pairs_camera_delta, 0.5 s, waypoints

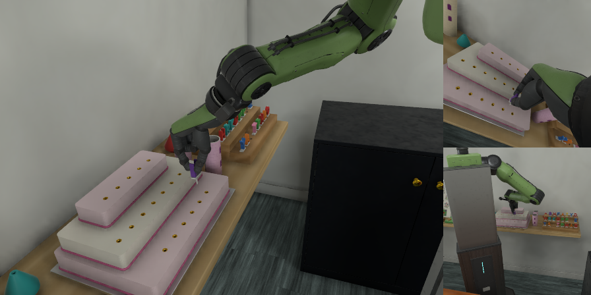R -57 36 634, 1 87 50, -90 -21 38, 0, tips 15 37 124, 16 57 126, 6 44 64, -10 42 58. Base. Camera 478, -4 -88 -48

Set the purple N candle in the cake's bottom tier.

position x=+2 y=+21 z=+12 rotation rx=-0.4 ry=+0.2 rz=-1.5 grip=+1 thumb thumb_x=+2 thumb_y=+8 thumb_z=-2 index index_x=+1 index_y=-8 index_z=-3 middle middle_x=+0 middle_y=+0 middle_z=+0 ring ring_x=+0 ring_y=+0 ring_z=+0 | base forward=+0 left=+0 turn_left=+0.0
